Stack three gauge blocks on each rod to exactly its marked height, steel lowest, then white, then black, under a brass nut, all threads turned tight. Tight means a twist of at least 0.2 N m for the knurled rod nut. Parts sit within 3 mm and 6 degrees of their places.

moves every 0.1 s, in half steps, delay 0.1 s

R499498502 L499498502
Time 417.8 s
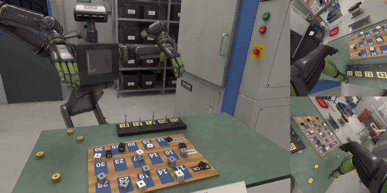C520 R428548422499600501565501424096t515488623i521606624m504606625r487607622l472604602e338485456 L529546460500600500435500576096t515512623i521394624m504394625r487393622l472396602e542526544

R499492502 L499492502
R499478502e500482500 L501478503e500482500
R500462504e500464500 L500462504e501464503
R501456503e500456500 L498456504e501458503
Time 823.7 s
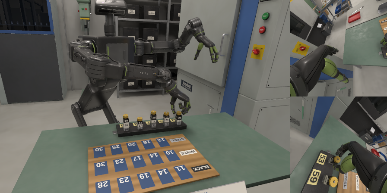C520 R547598462499600500598501518029t515524624i524569625m507569625r490540566l479539559e453536433 L589536516500600500429500571096t515512623i521394624m504394625r487393622l472396602e564523600

R497498501500428500500t500503500i500496500m500495500
R497498501501424498500i500496500
R497498501501424498500t500503500m500501500
R497498501500432500500t500499500i500501500m500499500
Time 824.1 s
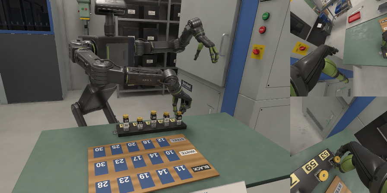C520 R547598462500600500576501565022t515527624i524565625m506564625r490540566l479539560e457542437 L589536516500600500429500571096t515512623i521394624m504394625r487393622l472396602e564523600

R496498500500446500500t501507498i500497499m500495498r500501499l500500499
R495498502501468498500t501514496i499494498m499492497r500500497l501500497
Rt501510498i499495499m500495498
R497498501t500510498m500495498r500500497
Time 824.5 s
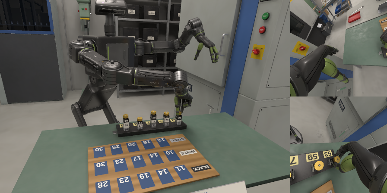C520 R547598462500600500545500589019t516529624i524563625m506563625r490540565l479539559e465543445 L589537516500600500429500571096t515512623i521394624m504394625r487393622l472396602e564523600

Rt500511497i499496499m500494498r500500497l501500497
Rt500513496i499495498m500493497
R497498501499506502500t500510497i500496499m500495498r500500497
R498498499499526502500r500501497l500500498
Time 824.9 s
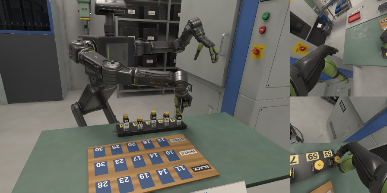C520 R547598462500600500545500589018t515529624i523563625m506563625r490540561l479539555e466543445 L589536516500600500429500571096t515512623i521394624m504394625r487393622l472396602e564523600

R497498496498548499500i500497499l500500498
R497498496498566499500r500501497
R497498496498576499500l500501499
R496498498501578498500i499496499r500501498l500501499
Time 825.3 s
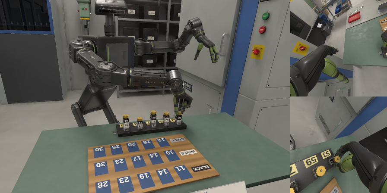C520 R547598462499600499570501571018t515529623i524563625m507563625r490541558l479539553e458544439 L589536516500600500429500571096t515512623i521394624m504394625r487393622l472396602e564523600

R498498499501576498500t501512497i499494499m499493498
R498498499500572500500t501514496i499493498m499491497r499501499l500501499e485500490
R498498499500574500500t501511497i499495498m500493497r499501499e496528503
R499498497500582500500t501510498i499496499m500494498l500501499e505534512
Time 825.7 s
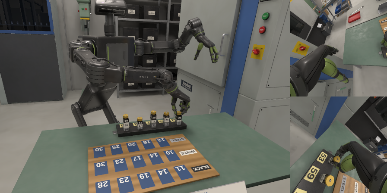C520 R547598462500600499597501523018t515530623i524563625m506563625r490541557l479540552e452541434 L589537516500600500429500571096t515512623i521394624m504394625r487393622l472396602e564523600

R499496497501588498500r500501499
R499496497501596498500t501512497i499494499m500493498l500501500
R499498497500606500500r500501500
R498498499498612499500t500507498i499497499m500496498
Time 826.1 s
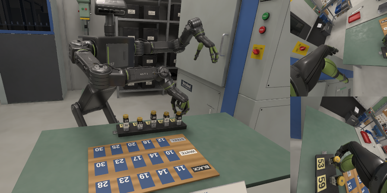C520 R547598462500600501592501460018t515529624i524563625m506563625r490542556l478541551e455547437 L589536516500600500429500571096t515512623i521394624m504394625r487393622l472396602e564523600

R498498499498612499500e573502569
R497498501500612500500t500508498e578478576
R497498501500610500500e578464583
R497496501499594502500t501504500i500499500m500498500
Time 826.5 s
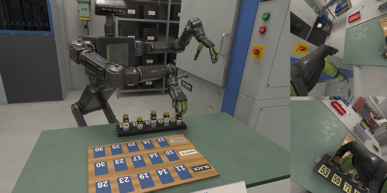C520 R547598462500600500532500405019t514528624i524562625m506563625r490543556l478542551e470547451 L589537516500600500429500571096t515512623i521394624m504394625r487393622l472396602e564523600

R497496501499570502500t501499500i500501500m500501500e546482569
R497498501500524500500t501497500i500503500m500502500
R496496500501476498500t501495500i500504500m500504500
R496498498501434498500t500493500i500508500m500507500r500499502l500499501
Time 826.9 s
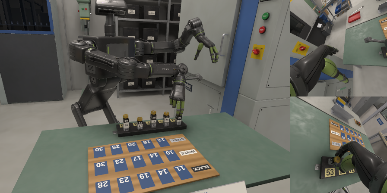C520 R548598462500600500483500402022t515527624i524564625m506565625r490543556l478542551e479542463 L589536516500600500429500571096t515512623i521394624m504394625r487393622l472396602e564523600

R497498496500406500500t500496500m500507500r500499504l501498505
R498498499500394500500r500497505l500499503e438486418
R497498501500390500500m500501500r500499506l501498505
R497498501500388500500l501499504
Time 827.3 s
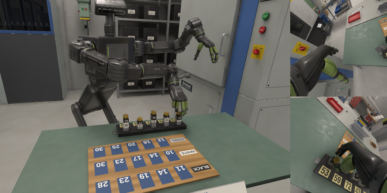C520 R548598462500600500544500410035t515522624i524572625m506572625r490541560l478540554e469541448 L589536516500600500429500571096t515512623i521394624m504394625r487393622l472396602e564523600

R497496501500390500500r500501503e434488443
R497496501501398498500r500500502
R498498499501410498500r500500502l500500502
R498498499502418501500t500504500i500496500m500495500r500499502e478490485
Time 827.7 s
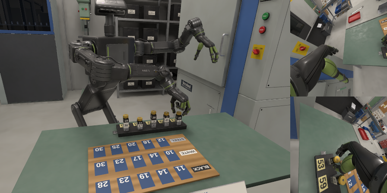C520 R547598462499600499597501478035t515522624i524572625m506572625r490541565l479539558e454539434 L589536516500600500429500571096t515512623i521394624m504394625r487393622l472396602e564523600

R498498499502424501500i500491500e490488493
R498496499501430498500t500504500i500496500m500495500
R498498499501430498500t500504500i500496500m500495500
R498498499501428498500i500497500m500496500
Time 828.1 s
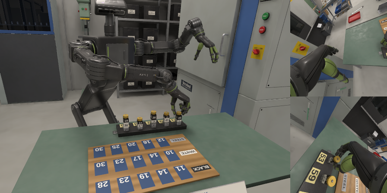C520 R547598462499600500597501526026t515525624i524566625m506567625r490540566l478539560e453538433 L589537516500600500429500571096t515512623i521394624m504394625r487393622l472396602e564523600

R497498501501426498500t500503500
R496498500500424500500t501500500i499500500
R496498500500428500500t501507498i499496499m500496498r500500498l500500499
R496498500500440500500t501514496i499493498m499492497r500500497l501500497
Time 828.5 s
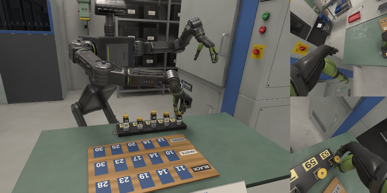C520 R547598461499600500569501572021t515528624i524565626m506564626r490540566l478539560e459543439 L589537516500600500429500571096t515512623i521394624m504394625r487393622l472396602e564523600

R496498500500480500500t501517495i499491497m499491496
R496498500498526499500t501517495i499491497m500491496r500500497l501501497
R496498500498558499500m500492497r500500497l501500497
R496496498498574499500t502516495e450486457
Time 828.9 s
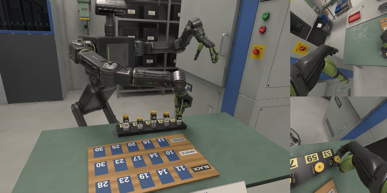C520 R547598461499600500557501582017t515530624i524563625m506562625r490540563l479539557e462544442 L589537516500600500429500571096t515512623i521394624m504394625r487393622l472396602e564523600

R498496499500580500500t502515496i499493498r500500497l500500498
R498498499501578498500t502514496l500500498
R497498501499574497500t502513496m500492497r500501497l500500498e478492485
R497498501498572499500t502512497i498494499m500493498l500501498e492518498
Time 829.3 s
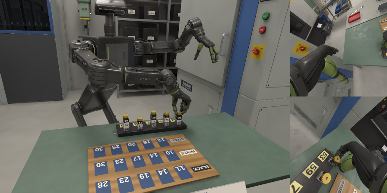C520 R547598462499600500592501539017t515530624i524563625m506563625r490540560l479540554e453540434 L589536516500600500429500571096t515512623i521394624m504394625r487393622l472396602e564523600

R498498499500578500500t502511497r500501498e505532509
R498498499501586498500t502510498i499495499m500494498l500501499
R498498499501594498500t501509498r500501499l500501499
R500498500501604498500t501508498i499495499m500495498
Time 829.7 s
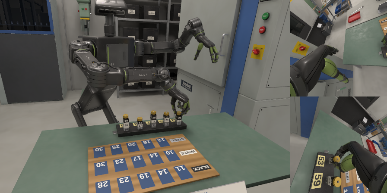C520 R547598462499600500598501482018t516530624i524564625m506562625r490541557l478541552e453544435 L589537516500600500429500571096t515512623i521394624m504394625r487393622l472396602e564523600

R500498500500610500500t501507498i499496499m500496498r499501499l500501499
R500498500500612500500t501507498i499497499r499501499
R499498502500610500500t501507498i500498499m500497499e575490575
R497498501500612500500m500498499r500501500e579470583
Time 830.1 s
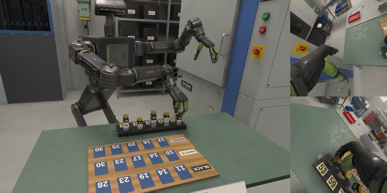C520 R547598462500600501547501412019t515529624i524563625m506562625r490542556l478542551e469547450 L589536516500600500429500571096t515512623i521394624m504394625r487393622l472396602e564523600

R497496501499600502500t501504500i500499500m500498500e567468582
R497496501499580502500t501500500m500499500r500499500
R497498501500542500500t500498500i500502500m500501500r500499500e526490542
R497498501500490500500t501496500i500504500m500503499
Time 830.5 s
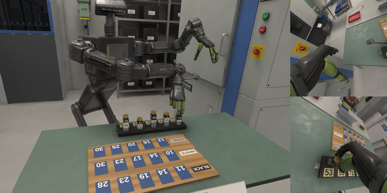C520 R547598462500600500487500401020t514528624i524563625m506563626r490542556l478542551e478543462 L589537516500600500429500571096t515512623i521394624m504394625r487393622l472396602e564523600

R498496499500446500500t501492500i500508500m500508499r500500502l500499501
R499496497501414498500t500495500m500509499r500500504l500498504
R498498499500396500500t500497500m500506500r500499503l501497504e440484417
R496500500500390500500r500499506l501499505
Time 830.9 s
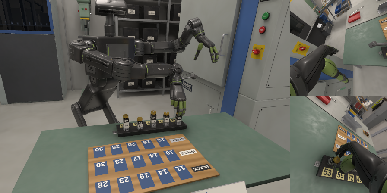C520 R548598462500600500528500404035t515522624i524571625m506572625r490541559l478540553e470541449 L589536516500600500429500571096t515512623i521394624m504394625r487393622l472396602e564523600

R496498500500388500500e431486428
R497498501500388500500m500499500r500500504l500500503
R497498501500396500500r500500502e444488455
R498498499501408498500r500500502l500500502
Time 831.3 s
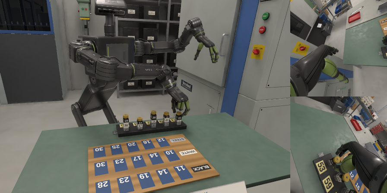C520 R547598462499600499585500448035t515521624i524572625m506572625r490540564l478539557e459539438 L589536516500600500429500571096t515512623i521394624m504394625r487393622l472396602e564523600

R498496499503416499500t500501500i500498500
R498498499502422501500t500505500i500495500m500496500e489486490
R499496497501428498500i500495500
R499496497501430498500t500504500i500495500m500496500
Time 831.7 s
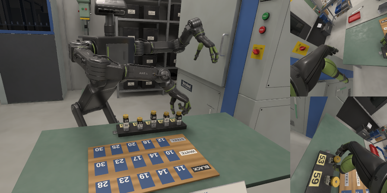C520 R547598462499600500600501510033t515523624i524570625m506571625r490540566l478539559e453536433 L589537516500600500429500571096t515512623i521394624m504394625r487393622l472396602e564523600

R498496499500430500500t500504500i500495500m500496500
R497498501500426500500t500504500m500496500
R497498501500422500500t500504500i500499500m500496500
R496498500501426498500t500503499i499497499m500499500
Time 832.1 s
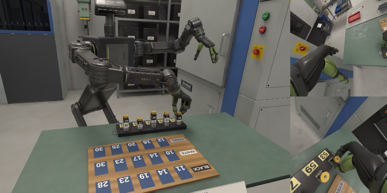C520 R547598461499600499581501559022t515528624i524565626m506566625r490540566l478539559e456541436 L589536516500600500429500571096t515512623i521394624m504394625r487393622l472396602e564524600

R496500500501436498500t501510497i499493498m500497499r500500498l501500498
R497498501500454500500t501516495i498490497m500494497r500500497
R496498503500478500500l501501497
Rt501515495i498490497m500493497r500500497
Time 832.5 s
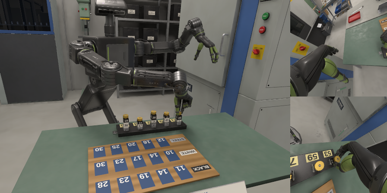C520 R547598461500600500546500589018t516530624i524563625m506564625r490540564l479539558e465544445 L589536516500600500429500571096t515512623i521394624m504394625r487393622l472396602e564524600

Rm500494498r500500497l501500498
Rl500500498
R497496501498512499500t501515496r500500497l500500498
R498496499498534499500
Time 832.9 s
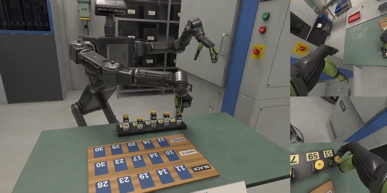C520 R547598462500600500545500589018t515530624i523563625m506563624r490540561l479540555e466544445 L589536516500600500429500571096t515512623i521394624m504394625r487393622l472396602e564524600

R496496498500556500500t501515496i499492498r500501497l500501498
R497496496500570500500t501514496m499495498l500501498e453488459
R498496499500574500500t501512496i499493498m499495498r500501498l500501498
R498496499500574500500t501511497m500496498r500501498l500501498
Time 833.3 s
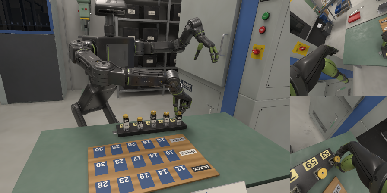C520 R547598462499600499578501562018t515530624i524563626m506564625r490541558l478541552e457543438 L589536516500600500429500571096t515512623i521394624m504394625r487393622l472396602e564523600

R498496499501574498500t501510497i499493498
R498496499501572498500t501509498i499494498m500496499r499501499
R498496499500572500500r499501499e504484500
R501496498500574500500t502510498
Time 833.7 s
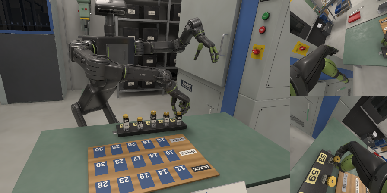C520 R547598462500600500599500514018t514530624i524563625m506564625r490542556l478542551e452537433 L589536516500600500429500571096t515512623i521394624m504394625r487393622l472396602e564523600

R501496498499578497500
R499496497499586497500i499495499m500497499r500501500
R499496497501598498500t501510497
R501496498500608500500t501509498m500498499e566510557
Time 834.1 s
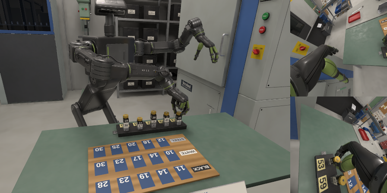C520 R547598462500600500589500454018t515529624i524563625m506563625r490543556l478542551e456537436 L589536516500600500429500571096t515512623i521394624m504394625r487393622l472396602e564523600

R500496500500612500500t501508498i499496499
R500496500500612500500m500499499e576512582
R498498499500612500500t502508498i499498499
R497496501500600500500t502504499i500499500
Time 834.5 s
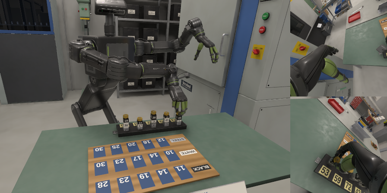C520 R548598462500600500526500403019t513528624i524562625m506563624r490543556l478542551e470540449 L589537516500600500429500571096t515512623i521394624m504394625r487393622l472396602e564523600

R497496501500576500500t501500500i501500500m500499500
R496498500t501498500i500502500m500502500
R496498500502488501500t501496500i500504500m500504500e498490490
R496498500502442501500t501493500i500510500m500508500r500499502l500499501
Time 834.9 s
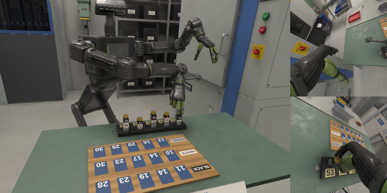C520 R548598462500600500488500401023t514526624i524564625m506566625r490543556l478542551e478541461 L589537516500600500429500571096t515512623i521394624m504394625r487393622l472396602e564523600

R496498498500410500500t501495500i500509500r500497503l501497503
R498498499500394500500i500506500m500504501r500499505l500499504
R497498501500390500500r500499503l500499503e435482424
R497498501500390500500r500501505l501499506
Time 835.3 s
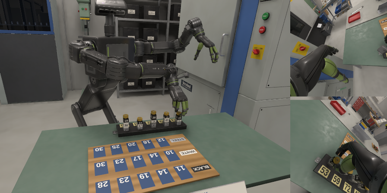C520 R548598462500600500550500413036t515521624i524572626m506572625r490541560l478540554e470540448 L589536516500600500429500571096t515512623i521394624m504394625r487393622l472396602e564523600

R497498501500390500500i500499500r500499505
R497498501500396500500r500499505e446490456
R498498499501410498500e463480471
R498498499503420499500t500502500i500498500m500498500
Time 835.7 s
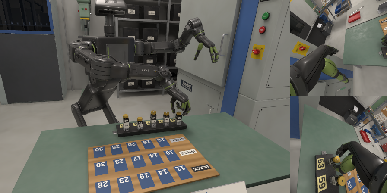C520 R547598462499600499597501475036t515521624i524572625m506572626r490540565l479539559e456537436 L589537516500600500429500571096t515512623i521394624m504394625r487393622l472396602e564524600

R498498499502426501500t500505500i500495500m500494500e487486491
R498500499500430500500t500505500i500494500
R499494497501434498500t500505500i500494500m500494500
R498496499501432498500t500504500i500495500m500495500
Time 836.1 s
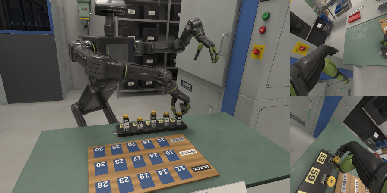C520 R547598462499600499596501528026t515526624i524566626m506567626r490540566l479539559e453534433 L589537516500600500429500571096t515512623i521394624m504394625r487393622l472396602e564523600

R497498501500426500500t500504500
R497498501500424500500t500502499m500499499e541546538
R496498500501426498500t501509498i499495498m500496498r500500498l500501499
R496500500501434498500t501515495i498492497m500494497r500500497l500500497
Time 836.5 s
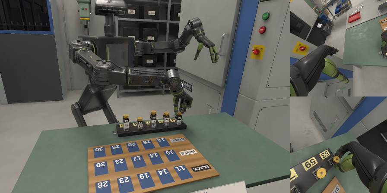C520 R547598461500600500563500578020t515528624i524564626m506563625r490540566l479539559e460544440 L589537516500600500429500571096t515512623i521394624m504394625r487393622l472396602e564523600

R496500500500462500500t500508498i499495498m500496499l501500497
R495498502500508500500m500497499r500500497l501500497
R496498500497546501500t501509498i499494499m500497499r500500497l501501497
R496498500497568501500t501509498i499495499
